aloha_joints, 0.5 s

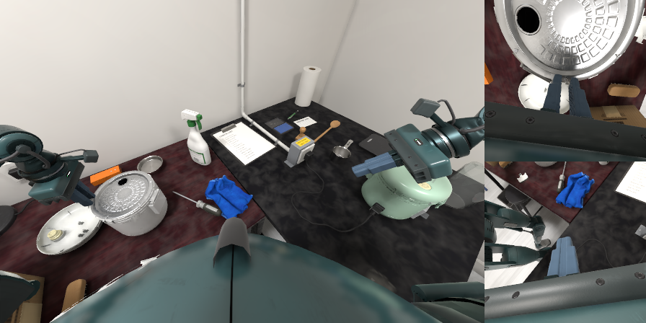R joints 85 97 -83 122 -49 67 -63, 336 -287 296, 11 70 -71, 99 -17 -1, 0. L joints 36 86 -44 112 -97 85 -50, 362 428 174, 0 1 -100, -97 -26 0, 13. Torso joints 410. Base. Head -2 47. Camera 109 -3 587, 68 -3 -74, -4 -100 0
[0.635, 1.493, -0.765, 1.960, -1.685, 1.480, -0.867, 0.12, 1.476, 1.696, -1.455, 2.126, -0.861, 1.175, -1.108, 0.00, 0.410, 0.000, 0.000, 0.000, -0.044, 0.827]

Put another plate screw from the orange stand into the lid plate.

[0.643, 1.508, -0.722, 1.954, -1.658, 1.494, 0.015, 0.12, 1.476, 1.697, -1.455, 2.126, -0.861, 1.175, -1.108, 0.03, 0.410, 0.000, 0.000, 0.000, -0.044, 0.827]
